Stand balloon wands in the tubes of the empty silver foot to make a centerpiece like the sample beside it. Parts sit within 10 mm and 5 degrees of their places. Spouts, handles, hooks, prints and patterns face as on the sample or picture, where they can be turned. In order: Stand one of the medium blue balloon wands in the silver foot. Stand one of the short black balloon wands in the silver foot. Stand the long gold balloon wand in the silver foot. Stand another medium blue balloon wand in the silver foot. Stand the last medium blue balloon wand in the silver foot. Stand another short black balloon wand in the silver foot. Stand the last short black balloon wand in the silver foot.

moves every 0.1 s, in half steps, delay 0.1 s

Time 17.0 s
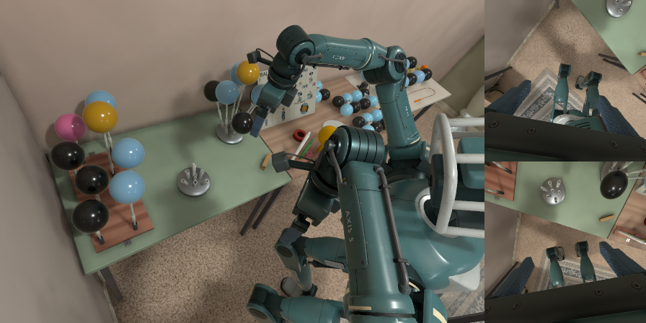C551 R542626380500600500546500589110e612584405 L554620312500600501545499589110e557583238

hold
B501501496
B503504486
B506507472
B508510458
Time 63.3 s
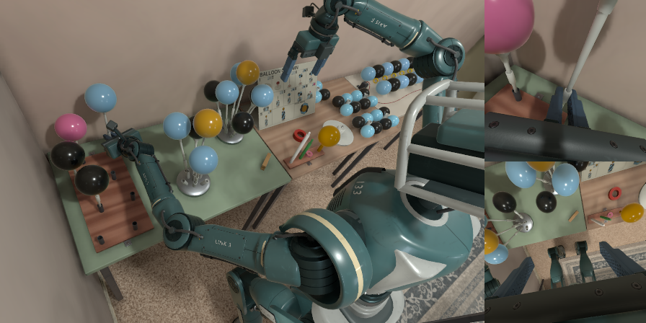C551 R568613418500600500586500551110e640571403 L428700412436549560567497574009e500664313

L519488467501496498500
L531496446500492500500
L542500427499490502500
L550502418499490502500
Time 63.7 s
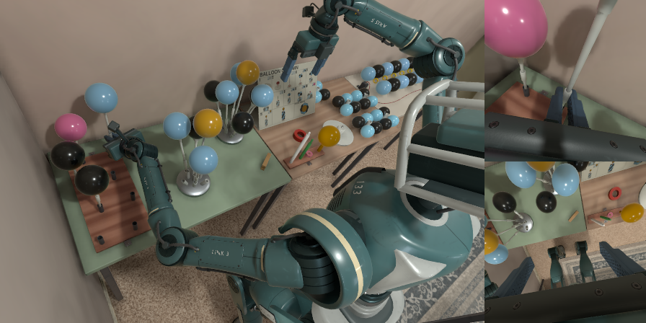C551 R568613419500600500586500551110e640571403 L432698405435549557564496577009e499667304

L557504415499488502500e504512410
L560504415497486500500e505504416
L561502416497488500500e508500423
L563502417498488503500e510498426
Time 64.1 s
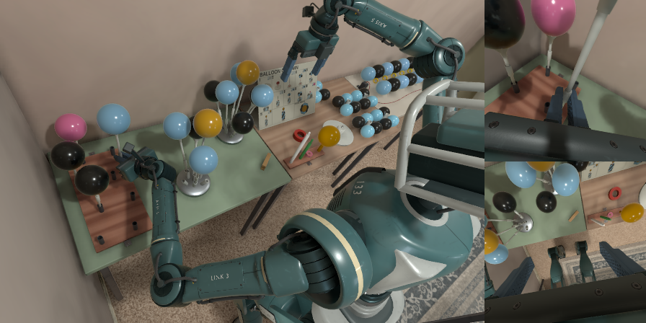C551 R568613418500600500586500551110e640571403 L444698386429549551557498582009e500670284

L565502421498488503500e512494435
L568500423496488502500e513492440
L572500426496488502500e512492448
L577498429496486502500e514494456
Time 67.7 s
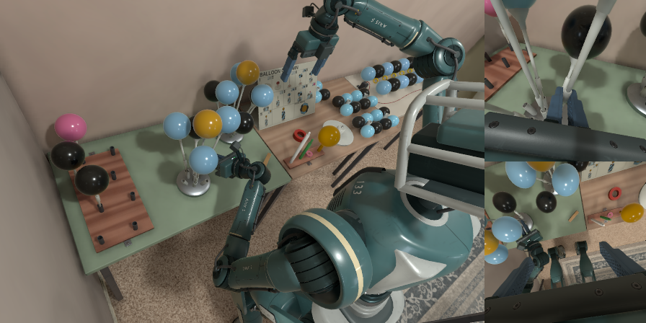C551 R568613418500600500586500551110e640571403 L513699401428546553566520572009e537696301

L496524495
L495528497
L495532497
L498528496
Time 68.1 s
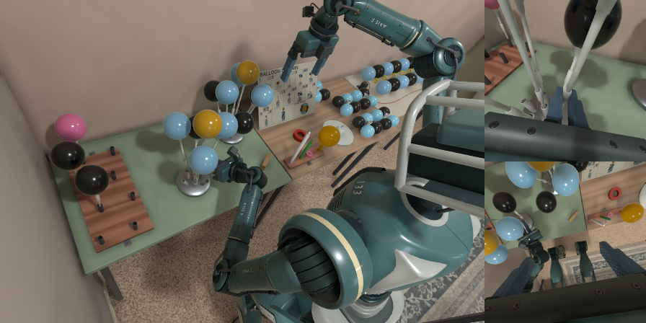C551 R568613418500600500586500551110e640571403 L512705400428546553566520573009e537696299

L498520496
L500512497
hold
hold
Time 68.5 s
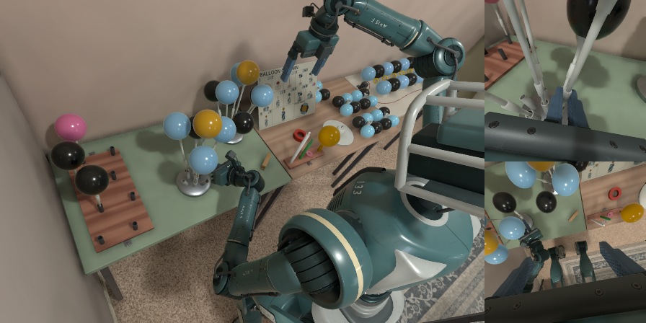C551 R568613418500600500586500551110e640571403 L512708400428545553566520573009e537696297

L500502500500500500519
hold
hold
hold
hold
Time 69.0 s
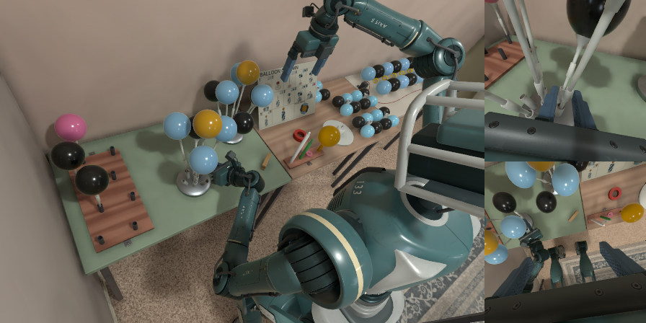C551 R568613418500600500586500551110e640571403 L512709400428545553566520573028e537697297

hold
L508498496
L522494486
L533494470e506504477
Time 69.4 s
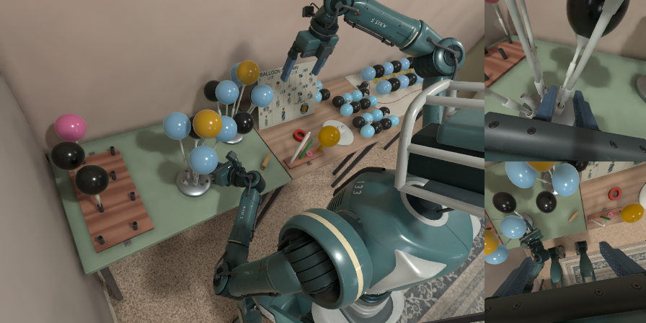C551 R568613418500600500586500551110e640571403 L513708399428545553566520573028e537697297

L542492454501500498500
L533494440502500497500
L511500429503500495500
L481504423503500495500
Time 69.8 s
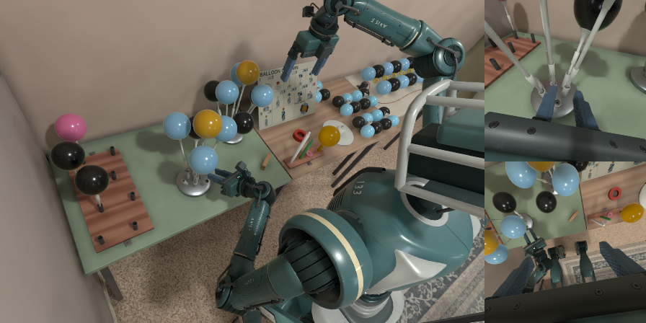C551 R568613418500600500586500551110e640571403 L520707387429546554566518573028e539698288

L455506417505500493500e459470408
L438506422505500493500e448458407
L426506428505498493500e446448413
L420504436505498493500e445440422
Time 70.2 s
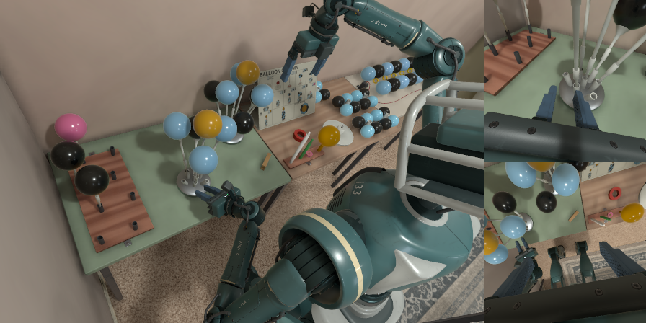C551 R568613418500600500586500551110e640571403 L507709368431548555567511574028e529688264

L417502441505500496500e447432429
L413500446505500496500e450428438
L409498448503498495500e451422448
L407498454502498497500
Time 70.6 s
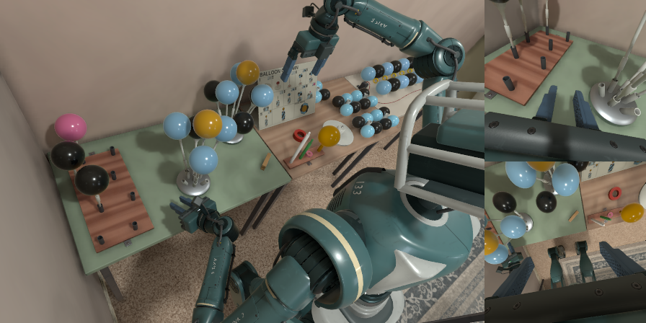C551 R568613418500600500586500551110e640571403 L490709357433548556567506574028e520677252

L405498458502500497500
L403496464502500497500
L400494472e465440490
L400496479501498498500e467450501
